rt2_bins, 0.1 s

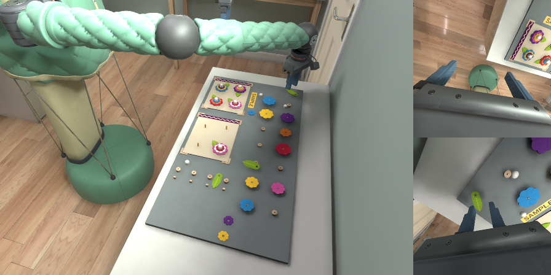R 979 -2 58, 0 0 -100, -63 -78 0, 31. L 669 179 208, 0 0 -100, 0 -100 0, 110. Camera 839 -1006 739, -14 68 -72, 98 21 0

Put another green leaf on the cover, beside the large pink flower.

0 129 130 126 128 128 128 183 128 128 128 128 128 128 0
